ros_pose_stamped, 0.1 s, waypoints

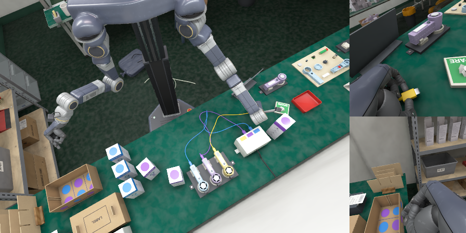R 419 -524 306, 71 -3 -71, -6 -100 -1, 0, tips 21 44 80, 17 46 124, 7 44 74, -10 40 66, -22 39 60. L 315 583 12, 3 36 -93, 100 -9 0, 5, tips 18 -32 106, 18 -61 108, 6 -44 69, -10 -40 61, -21 -40 55. Base. Camera 776 95 1111, -44 -4 -90, 16 98 -12
right_pose: {position: {x: 0.4189, y: -0.5239, z: 0.3064}, orientation: {x: 0.923, y: -0.028, z: 0.383, w: 0.007}}
right_gripper: {position: 0.0000}
right_thumb: {thumb_x: 0.0206, thumb_y: 0.0435, thumb_z: 0.0804}
right_index: {index_x: 0.0174, index_y: 0.0463, index_z: 0.1240}
right_middle: {middle_x: 0.0066, middle_y: 0.0438, middle_z: 0.0739}
right_ring: {ring_x: -0.0099, ring_y: 0.0404, ring_z: 0.0659}
right_little: {little_x: -0.0221, little_y: 0.0390, little_z: 0.0599}
left_pose: {position: {x: 0.3153, y: 0.5833, z: 0.0116}, orientation: {x: -0.724, y: -0.665, z: -0.137, w: 0.123}}
left_gripper: {position: 0.0051}
left_thumb: {thumb_x: 0.0176, thumb_y: -0.0321, thumb_z: 0.1064}
left_index: {index_x: 0.0180, index_y: -0.0606, index_z: 0.1083}
left_middle: {middle_x: 0.0064, middle_y: -0.0438, middle_z: 0.0687}
left_ring: {ring_x: -0.0102, ring_y: -0.0400, ring_z: 0.0611}
left_little: {little_x: -0.0213, little_y: -0.0399, little_z: 0.0550}
base: {forward: 0.0000, left: 0.0000, turn_left: 0.000}

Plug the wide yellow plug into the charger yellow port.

right_pose: {position: {x: 0.4191, y: -0.5248, z: 0.3058}, orientation: {x: 0.923, y: -0.028, z: 0.383, w: 0.006}}
right_thumb: {thumb_x: 0.0205, thumb_y: 0.0437, thumb_z: 0.0803}
right_index: {index_x: 0.0167, index_y: 0.0483, index_z: 0.1250}
right_middle: {middle_x: 0.0066, middle_y: 0.0438, middle_z: 0.0738}
right_ring: {ring_x: -0.0100, ring_y: 0.0398, ring_z: 0.0666}
right_little: {little_x: -0.0225, little_y: 0.0392, little_z: 0.0600}
left_pose: {position: {x: 0.3153, y: 0.5830, z: 0.0172}, orientation: {x: -0.727, y: -0.661, z: -0.138, w: 0.126}}
left_gripper: {position: 0.0023}
left_thumb: {thumb_x: 0.0172, thumb_y: -0.0331, thumb_z: 0.1058}
left_index: {index_x: 0.0185, index_y: -0.0576, index_z: 0.1067}
left_middle: {middle_x: 0.0063, middle_y: -0.0438, middle_z: 0.0676}
left_ring: {ring_x: -0.0102, ring_y: -0.0411, ring_z: 0.0600}
left_little: {little_x: -0.0206, little_y: -0.0400, little_z: 0.0559}
base: {forward: 0.0000, left: 0.0001, turn_left: 0.000}
